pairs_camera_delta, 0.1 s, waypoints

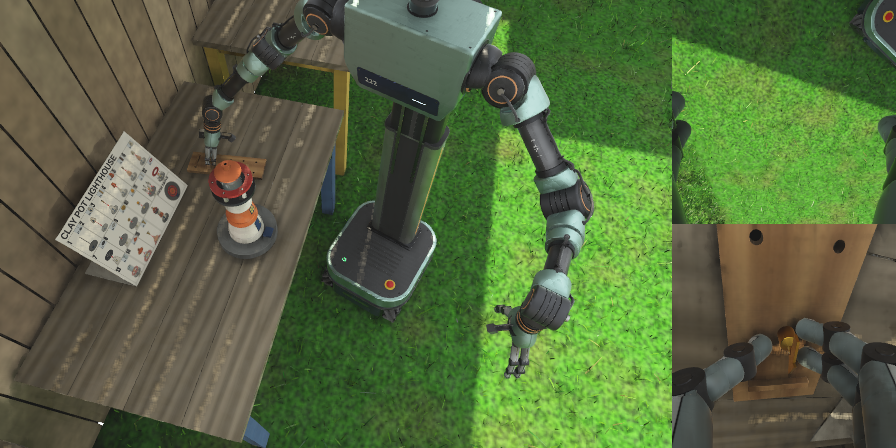R -473 -249 1768, -20 63 75, 5 77 -64, 17, tips 0 -18 145, 12 17 146, -12 17 146. L 409 281 1115, -2 50 87, -4 -87 50, 126, tips 0 79 143, 12 -78 144, -12 -78 144. Base. Camera 1444, 0 -50 -87

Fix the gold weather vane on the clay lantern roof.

R: position x=+0 y=+0 z=-1 rotation rx=-0.1 ry=+0.0 rz=+0.0 grip=-8 thumb thumb_x=+0 thumb_y=+4 thumb_z=+0 index index_x=+0 index_y=-5 index_z=+0 middle middle_x=+0 middle_y=-5 middle_z=+0 | L: position x=+0 y=+0 z=+0 rotation rx=+0.3 ry=+0.3 rz=-0.2 thumb thumb_x=+0 thumb_y=+1 thumb_z=+0 index index_x=+0 index_y=+0 index_z=+1 middle middle_x=+0 middle_y=+0 middle_z=+1 | base forward=+0 left=+0 turn_left=+0.0
